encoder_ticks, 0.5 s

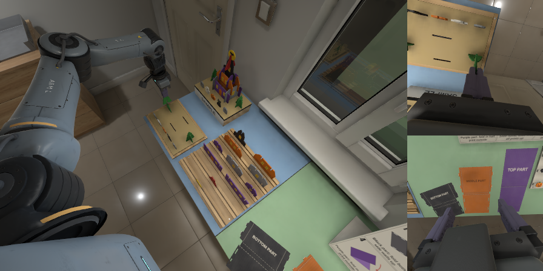R joints -35 129 8 125 -46 9 144, 370 -385 254, 0 0 -100, 0 -100 0, 94. L joints 85 66 -111 62 -66 10 80, 457 617 145, 0 0 -100, 15 99 0, 3. Torso joints 548. Base. Head 47 63. Camera 203 47 837, 31 34 -89, 74 -68 0
1655,3514,2144,3468,1519,2152,3681,94,3013,2802,782,2754,1299,2160,2956,3,548,0,0,2048,2588,2764

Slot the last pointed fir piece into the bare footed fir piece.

1655,3514,2144,3467,1519,2153,3681,94,2999,2800,783,2750,1311,2161,2957,0,548,0,0,2048,2587,2764
